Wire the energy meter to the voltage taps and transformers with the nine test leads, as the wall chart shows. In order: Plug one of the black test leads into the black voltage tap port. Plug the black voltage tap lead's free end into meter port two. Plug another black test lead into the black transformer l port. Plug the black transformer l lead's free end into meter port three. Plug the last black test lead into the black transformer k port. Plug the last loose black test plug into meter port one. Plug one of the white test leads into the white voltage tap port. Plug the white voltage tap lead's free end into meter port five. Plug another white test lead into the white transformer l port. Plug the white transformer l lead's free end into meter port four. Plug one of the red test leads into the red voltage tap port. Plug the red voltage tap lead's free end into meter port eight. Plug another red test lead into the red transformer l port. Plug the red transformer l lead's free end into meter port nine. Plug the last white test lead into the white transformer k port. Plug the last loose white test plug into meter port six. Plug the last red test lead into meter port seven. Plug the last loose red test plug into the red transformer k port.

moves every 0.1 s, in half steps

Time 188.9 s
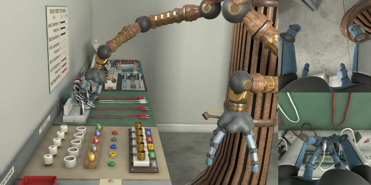C514 R430622706467594502436479427033t500473678i526500678m500525678r473500678e509519786 L592625525500600500452500588195t500610679i610500679m500390679r390500679e686561572

R504480500i503500501m499510502r497500501
R504468500t500503500i497500500m500501501r503500500
R508454498t500505498i494500497m500495498r505500498e496472507
R516444491499500497500t500515493i480500490m501478490r520500490e494466506
R540446477500500491500t500501500i498500500m501496500r502500500e492470498
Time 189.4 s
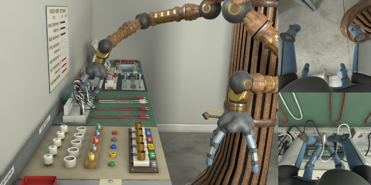C514 R432612705468595501435479427027t500477676i522500676m500524676r477500676e508513788 L592625525500600500452500588195t500610679i610500679m500390679r390500679e686561572

R562454466501500482500t500505498i491500496m500491496r509500496e489476487
R575474455500500475500t500494504i508500505m500508505r492500505e486488476
R583492450500500470500t500504499i494500498m500494498r506500498e483500465
R586504447500500468500t500496503i507500504m500507504r493500504e483512461
R584510448501500466500e486518460
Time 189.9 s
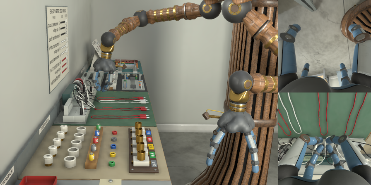C514 R453606692489599501432494427021t500479677i519500676m500519676r481500676e505510782 L592625525500600500452500588195t500610679i610500679m500390679r390500679e686561572

R585514449501500466500i507500503e485526453
R586516447501500466500e488530452
R584520448501500466500e491536454
R583522450500500468500e492538452
R580526451500500468500e495540451
